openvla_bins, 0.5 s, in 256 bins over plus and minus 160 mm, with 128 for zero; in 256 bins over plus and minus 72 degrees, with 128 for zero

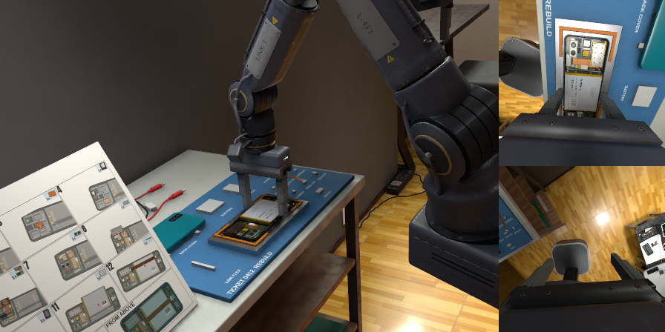R 403 -286 1313, 10 92 39, 82 -30 49, 110. L 30 76 1125, 10 91 39, -84 -13 52, 70. Base. Camera 557, -10 -91 -39

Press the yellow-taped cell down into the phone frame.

128 128 128 128 128 128 255 128 129 128 128 128 128 154 128 128 128
